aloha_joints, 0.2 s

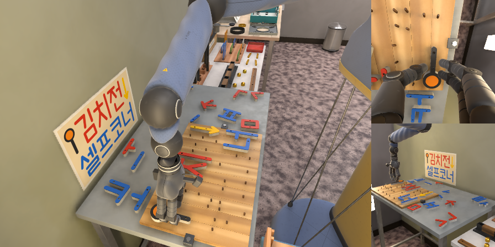R joints 83 -2 -104 74 -72 -3 94, 754 237 65, 1 5 -100, 31 95 5, 25, tips 0 -24 177, 15 23 178, -15 23 178. Torso joints 822. Base. Camera 685 655 724, 4 -78 -62, -100 0 -5
[1.443, -0.043, -1.814, 1.285, -1.254, -0.056, 1.645, 0.16, 0.000, -0.024, 0.177, 0.015, 0.023, 0.178, -0.015, 0.023, 0.178, 0.822, 0.000, 0.000, 0.000]

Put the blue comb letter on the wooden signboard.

[1.445, -0.040, -1.811, 1.272, -1.255, -0.050, 1.638, 0.25, 0.000, -0.033, 0.177, 0.015, 0.032, 0.178, -0.015, 0.032, 0.178, 0.822, 0.000, 0.000, 0.000]
